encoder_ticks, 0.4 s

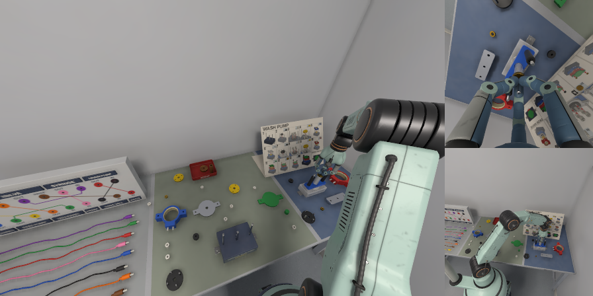R joints 50 34 85 6 58 -53, 353 -431 151, -1 0 -100, 100 -1 -1, 2, tips 0 -9 148, 8 4 147, -8 4 147. Torso joints 289. Base. Camera 52 183 700, 73 -24 -64, -32 -95 0
2620,2430,3010,2118,2707,1450,2,0,-9,148,8,4,147,-8,4,147,289,0,0,2048

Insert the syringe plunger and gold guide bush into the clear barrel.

2619,2433,3014,2118,2700,1450,0,0,-3,145,2,0,143,0,-2,142,289,0,0,2048
